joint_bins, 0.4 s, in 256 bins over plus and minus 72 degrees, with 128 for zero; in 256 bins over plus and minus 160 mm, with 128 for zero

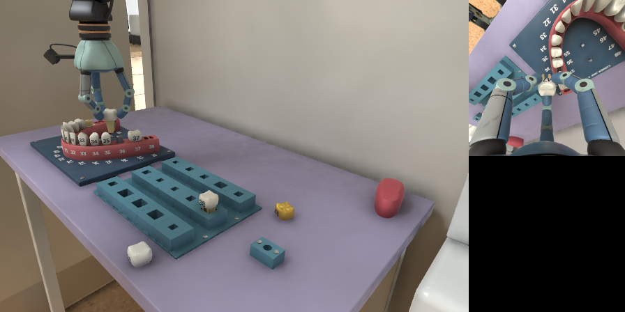R joints -22 12 104 -6 54 4, 411 162 130, 0 -1 -100, 94 35 0, 27, tips 0 -17 146, 16 8 147, -26 15 147. Torso joints 198. Base. Camera 94 -510 335, 68 62 -40, 68 -73 4

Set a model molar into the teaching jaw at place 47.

114 145 102 126 138 166 22 128 128 128 128 128 128 128 128 128 128 128 128 128
